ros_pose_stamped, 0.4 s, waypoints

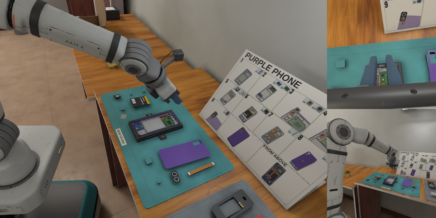R 634 75 108, 57 27 -78, 37 -93 -5, 15. Base. Camera 529 -441 513, 9 75 -66, 100 -7 6
pose: {position: {x: 0.6337, y: 0.0749, z: 0.1078}, orientation: {x: -0.928, y: -0.170, z: -0.321, w: 0.088}}
gripper: {position: 0.0146}
base: {forward: 0.0000, left: 0.0000, turn_left: 0.000}

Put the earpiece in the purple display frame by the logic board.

pose: {position: {x: 0.6339, y: 0.0750, z: 0.1012}, orientation: {x: -0.929, y: -0.170, z: -0.317, w: 0.087}}
gripper: {position: 0.0124}
